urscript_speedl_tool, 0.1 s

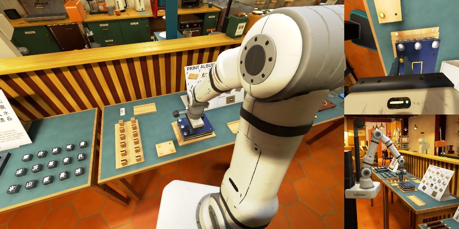R 102 583 401, 1 100 0, -27 0 96, 12. Base. Head 9 49. Camera 667, 0 75 66, 100 0 0

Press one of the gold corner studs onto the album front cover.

speedl(in_tool([0.000, 0.002, 0.010, 0.00, 0.00, 0.00]), a=5)
rq_move(255)
set_base([0.000, 0.000, 0.00])
set_head([0.00, 0.00])
